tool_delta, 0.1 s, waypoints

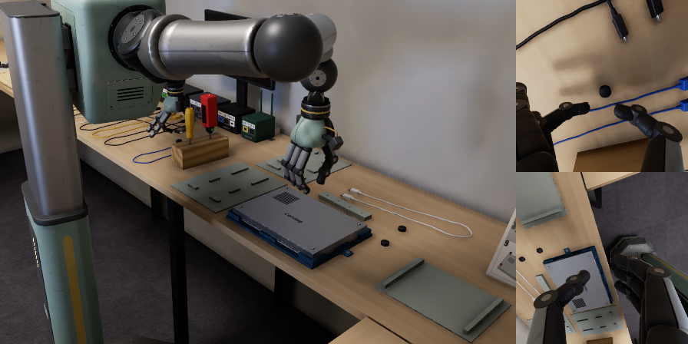R 126 500 1040, 0 100 -1, -87 0 -50, 36, tips 0 -28 145, 23 26 146, 0 26 147, -23 26 147. L -283 711 1862, 1 100 0, 95 -1 30, 32, tips 0 26 128, 23 -102 129, 0 -24 130, -23 -97 134. Base. Camera 1532, 1 42 91, 100 -2 0

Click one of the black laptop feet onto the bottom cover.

R500500500500500499500t500500500i500501500m500501500r500500500 L505503528499500499501t500500500i500499501m500499500r500496497 B500499500
